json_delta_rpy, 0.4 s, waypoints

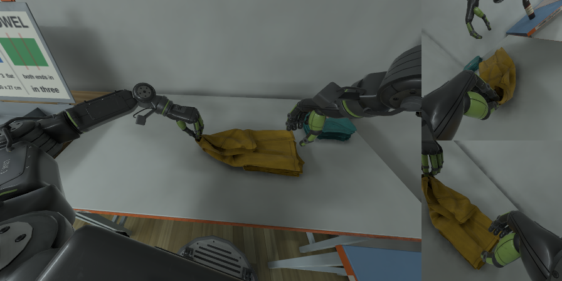R 430 -134 187, -1 0 -100, 92 39 -1, 44, tips 15 17 125, 21 76 125, 4 77 125, -12 76 121, -28 79 109. L 453 175 76, 5 -34 -94, -15 93 -35, 0, tips 15 -38 124, 22 -49 125, 4 -46 125, -12 -47 122, -28 -49 110. Base. Camera 98 22 460, 65 18 -73, 27 -96 0

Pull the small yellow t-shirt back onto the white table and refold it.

{"right": {"position": {"x": 0.0, "y": 0.7, "z": 0.5}, "rotation": {"roll": -0.1, "pitch": 0.0, "yaw": 0.0}, "thumb": {"thumb_x": 0.0, "thumb_y": 0.1, "thumb_z": 0.0}, "index": {"index_x": -0.8, "index_y": 0.2, "index_z": -0.2}, "middle": {"middle_x": -0.3, "middle_y": -0.3, "middle_z": -0.2}, "ring": {"ring_x": 0.0, "ring_y": 0.1, "ring_z": 0.0}}, "left": {"position": {"x": -0.4, "y": 7.1, "z": -28.0}, "thumb": {"thumb_x": 4.9, "thumb_y": -30.4, "thumb_z": -15.2}, "index": {"index_x": -4.0, "index_y": 19.9, "index_z": -9.4}, "middle": {"middle_x": 0.7, "middle_y": 8.4, "middle_z": -4.8}, "ring": {"ring_x": 0.0, "ring_y": 0.1, "ring_z": 0.0}, "little": {"little_x": 0.1, "little_y": 0.0, "little_z": 0.0}}, "base": {"forward": 0.3, "left": 0.3, "turn_left": 0.0}}
